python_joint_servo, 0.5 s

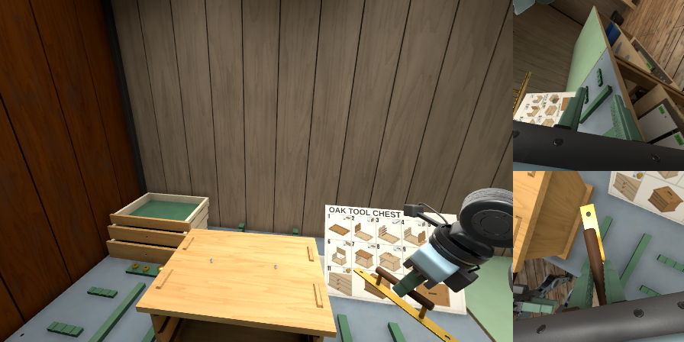R joints 78 44 -42 106 79 -102 14, 494 -226 267, 20 28 -94, 62 -78 -10, 15. L joints 65 25 -96 121 -9 -26 -14, 299 -139 124, 25 -94 -24, -33 15 -93, 36. Torso joints 492. Base. Head 10 19. Camera 139 16 619, 93 16 -32, 17 -99 0
right.servo_j([1.362, 0.773, -0.741, 1.856, 1.387, -1.778, 0.245])
right.gripper.move(0.015)
left.servo_j([1.128, 0.432, -1.672, 2.109, -0.160, -0.460, -0.239])
left.gripper.move(0.036)
torso.move(0.492)
base.move(0.000, 0.000, 0.000)
head.move(0.170, 0.327)

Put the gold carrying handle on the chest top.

right.servo_j([1.576, 0.526, -0.898, 1.738, 1.446, -1.773, 0.224])
right.gripper.move(0.000)
